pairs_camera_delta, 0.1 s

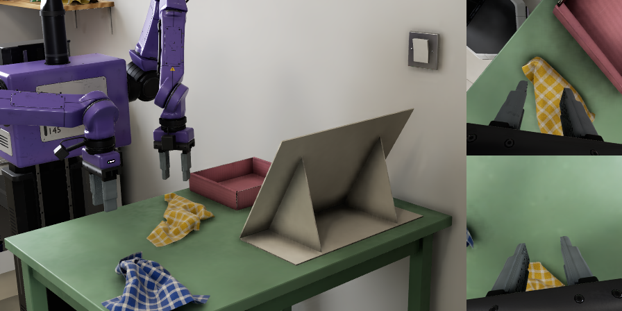R -290 105 1718, 3 96 29, -60 -22 77, 45. L -148 49 1974, 3 96 29, 95 6 -30, 46. Base. Camera 685, -3 -96 -28

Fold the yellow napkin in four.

R: position x=+39 y=+10 z=+1 rotation rx=-0.1 ry=+0.1 rz=-0.4 grip=+1 | L: position x=+24 y=+11 z=-29 rotation rx=+0.3 ry=+9.7 rz=+2.9 | base forward=+0 left=+0 turn_left=+0.0
